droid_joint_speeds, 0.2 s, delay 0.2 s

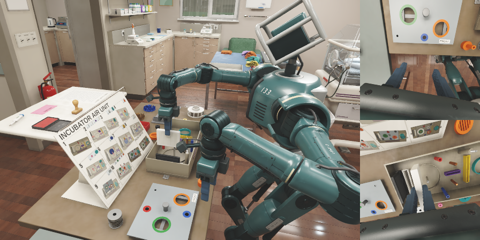R joints 96 -3 -86 64 94 -96 76, 490 73 155, -1 0 -100, -15 -99 0, 13. L joints 100 89 -86 123 -83 101 -166, 327 392 156, 0 0 -100, -34 -94 0, 60. Torso joints 373. Base. Camera 374 902 630, 7 -89 -45, -100 -9 2

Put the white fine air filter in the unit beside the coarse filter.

[-0.11, -0.17, -0.05, -0.16, -0.08, 0.09, 0.01, 0.93, 0.00, 0.01, 0.00, 0.00, 0.00, 0.00, 0.00, 0.45, 0.001, 0.000, 0.000, 0.00]
